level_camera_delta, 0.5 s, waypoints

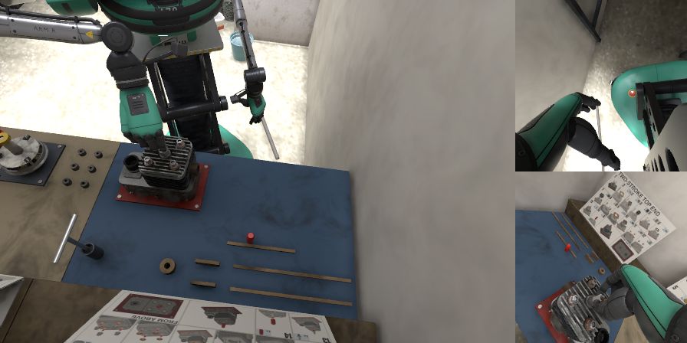R -185 533 360, 1 100 1, 27 1 -96, 0, tips 15 36 124, 16 57 126, 6 45 63, -10 42 56, -22 41 51. L -1 886 777, -44 76 48, -61 -65 46, 96, tips 15 12 123, 21 -106 124, 4 -106 125, -13 -107 122, -28 -104 102. Base. Camera 1522, 5 87 48, 100 -6 0

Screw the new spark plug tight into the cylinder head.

R498500501499620503499t504508498i502488496m500500500r500500500l500500500 L500500500 B500500500
